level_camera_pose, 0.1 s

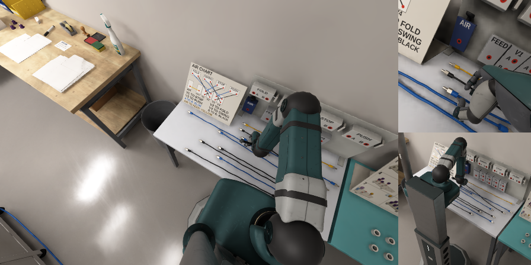R 302 966 422, -23 96 16, 58 0 82, 14, tips 17 27 106, 17 67 108, 6 43 75. Base. Camera 1846, 0 90 44, 100 0 0
R575741355477596516558500582014t500500500i500500500m500500500 B500500500

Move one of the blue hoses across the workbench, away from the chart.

R573745359475595517557500582014
